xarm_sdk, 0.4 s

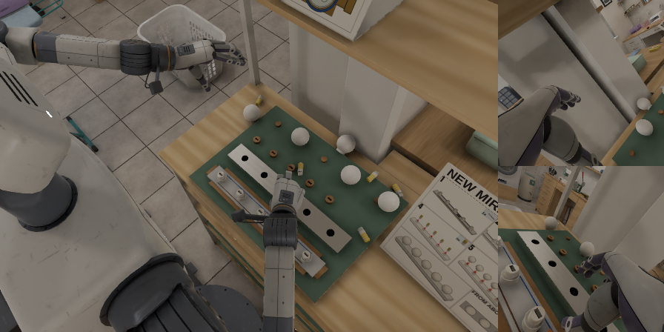R 432 -9 78, 16 30 -94, 81 50 30, 74, tips 15 2 124, 24 91 125, 6 92 125, -10 40 66, -22 39 59. L 505 257 304, 45 -23 -86, -77 38 -51, 96, tips 15 12 123, 21 -106 124, 4 -106 125, -13 -107 122, -28 -104 102. Base. Camera 135 -373 1022, 27 45 -85, 74 -67 -12
right.set_servo_cartesian([431.5, -8.8, 78.5, 162.2, -9.4, 124.6])
right.set_gripper_position(659)
right.move_thumb(15.2, 2.0, 124.0)
right.move_index(24.0, 91.2, 125.4)
right.move_middle(6.2, 91.5, 125.4)
right.move_ring(-10.0, 40.4, 66.3)
right.move_little(-21.5, 39.5, 59.4)
left.set_servo_cartesian([505.3, 257.2, 304.1, -149.6, -0.1, -116.6])
left.set_gripper_position(850)
left.move_thumb(15.0, 12.0, 123.1)
left.move_index(21.1, -105.7, 124.2)
left.move_middle(4.0, -106.2, 125.3)
left.move_ring(-12.5, -106.9, 121.5)
left.move_little(-28.1, -104.4, 102.2)
base.move(0.0, 0.0, 0.0)

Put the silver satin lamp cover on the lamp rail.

right.set_servo_cartesian([442.7, -5.1, 78.0, 159.3, -11.1, 95.3])
right.set_gripper_position(660)
right.move_thumb(15.2, 2.1, 124.0)
right.move_middle(6.2, 92.4, 125.4)
right.move_ring(-10.0, 40.5, 66.0)
right.move_little(-20.9, 39.5, 58.9)
left.set_servo_cartesian([505.2, 257.9, 303.9, -149.5, -0.1, -116.6])
base.move(0.0, 0.1, 0.0)
